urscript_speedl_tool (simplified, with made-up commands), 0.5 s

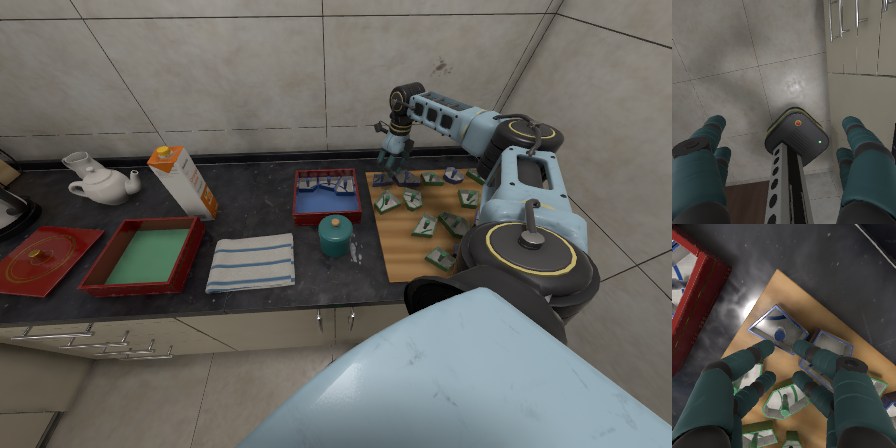R 181 471 606, 0 100 0, 76 0 65, 17, tips 19 -17 131, 19 17 131, -19 17 131, -19 -17 131. L -463 359 -156, 0 100 0, 14 0 99, 112, tips 19 66 131, 19 -66 131, -19 -66 131, -19 66 131. Base. Head -40 52. Camera 1299, 0 78 62, 100 0 0

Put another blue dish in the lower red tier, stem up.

right: speedl(in_tool([-0.058, 0.086, 0.016, 0.01, 0.00, 0.02]), a=5)
right: rq_move(217)
right: set_thumb([0.000, 0.000, 0.000])
right: set_index([0.000, 0.000, 0.000])
right: set_middle([0.000, 0.000, 0.000])
right: set_ring([0.000, 0.000, 0.000])
left: speedl(in_tool([0.000, 0.001, 0.000, 0.00, 0.00, 0.00]), a=5)
left: rq_move(0)
left: set_thumb([0.000, 0.000, 0.000])
left: set_index([0.000, 0.000, 0.000])
left: set_middle([0.000, 0.000, 0.000])
left: set_ring([0.000, 0.000, 0.000])
set_base([0.000, 0.000, 0.000])
set_head([0.00, 0.00])
